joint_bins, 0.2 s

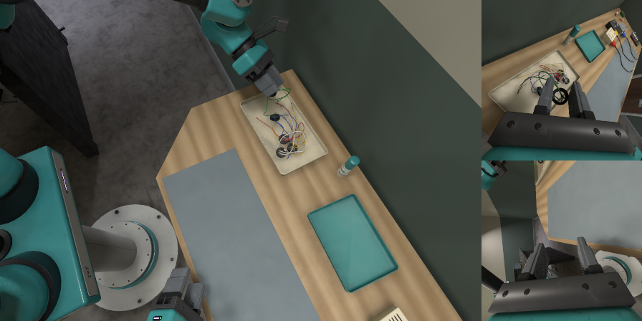R joints 31 16 129 70 47 94, 414 -311 105, 51 71 -49, 13 -63 -77, 50. L joints -12 50 70 45 40 115, 780 -3 156, 33 -77 -55, -75 -57 34, 28. Camera 528 -335 686, 16 34 -93, 89 -45 -1

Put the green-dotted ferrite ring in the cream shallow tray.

128 128 128 128 128 128 136 124 132 140 127 102 111 2
